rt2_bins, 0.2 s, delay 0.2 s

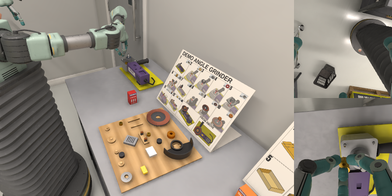R 603 -360 135, 0 0 -100, 22 -97 0, 12, tips 0 -12 146, 13 8 146, -13 8 146. L 392 227 338, 0 0 -100, 0 -100 0, 142, tips 0 82 147, 71 -41 147, -71 -41 147. Base. Camera -449 -882 663, 75 25 -61, 32 -95 0

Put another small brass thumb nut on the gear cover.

0 128 128 124 128 128 128 255 128 128 128 128 128 128 128 128 128 128 128 128 128 128 128 0 128 128 128 128 128 128 128 128 128 128 128 128
